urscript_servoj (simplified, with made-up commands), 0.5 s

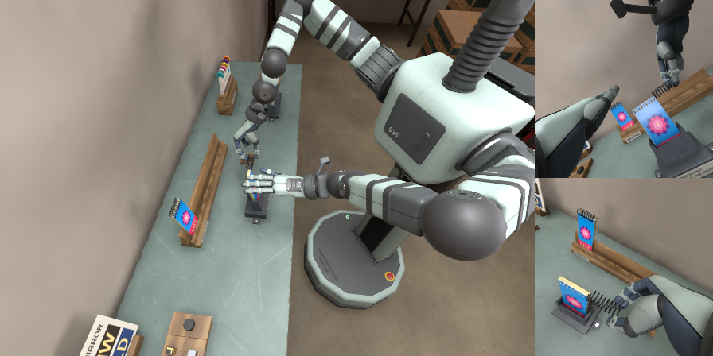R joints 135 50 41 120 50 2 19, 481 -216 156, -6 51 -86, 78 -51 -36, 21, tips 12 20 105, 20 54 106, 5 54 106, -8 33 48. L joints 113 13 51 122 11 58 -27, 476 -76 154, 34 -43 -83, -83 28 -49, 25, tips 47 -87 62, 22 -120 81, 3 -129 86, -15 -122 82. Torso joints 767. Base. Camera 648 300 758, -24 -55 -80, -92 40 0
right: servoj([2.3565, 0.8750, 0.7239, 2.0925, 0.8691, 0.0333, 0.3241])
right: rq_move(189)
right: set_thumb([0.012, 0.020, 0.105])
right: set_index([0.020, 0.054, 0.106])
right: set_middle([0.005, 0.054, 0.106])
right: set_ring([-0.008, 0.033, 0.048])
left: servoj([1.9712, 0.2283, 0.8881, 2.1379, 0.1920, 1.0127, -0.4650])
left: rq_move(177)
left: set_thumb([0.047, -0.087, 0.062])
left: set_index([0.022, -0.120, 0.081])
left: set_middle([0.003, -0.129, 0.086])
left: set_ring([-0.015, -0.122, 0.082])
set_torso([0.767])
set_base([0.000, 0.000, 0.0000])

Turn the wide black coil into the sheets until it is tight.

right: servoj([2.6487, 1.1221, 0.6220, 2.1377, 1.0677, -0.0981, 0.0829])
right: rq_move(94)
right: set_thumb([0.012, 0.007, 0.105])
right: set_index([0.020, 0.070, 0.105])
right: set_middle([0.005, 0.071, 0.106])
right: set_ring([-0.008, 0.033, 0.055])
left: servoj([1.7634, 0.0246, 1.1897, 2.0152, 0.7024, 1.1284, -0.1974])
left: set_thumb([0.047, -0.088, 0.063])
left: set_middle([0.003, -0.128, 0.087])
left: set_ring([-0.015, -0.122, 0.081])
set_base([0.000, 0.000, -0.0002])
